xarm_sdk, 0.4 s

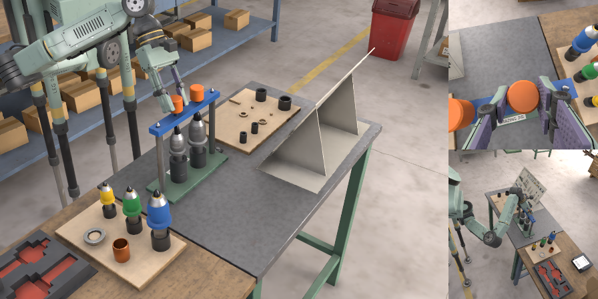R 729 -23 1054, 55 2 -83, 7 -100 2, 35. Base. Camera 1595 -533 1633, -64 49 -59, 60 80 2
arm.set_servo_cartesian([729.4, -23.2, 1053.6, 179.0, -33.4, 4.5])
arm.set_gripper_position(249)
base.move(0.0, 0.0, 0.0)

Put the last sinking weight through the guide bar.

arm.set_servo_cartesian([729.4, -23.1, 1047.7, 179.1, -33.4, 4.4])
arm.set_gripper_position(0)
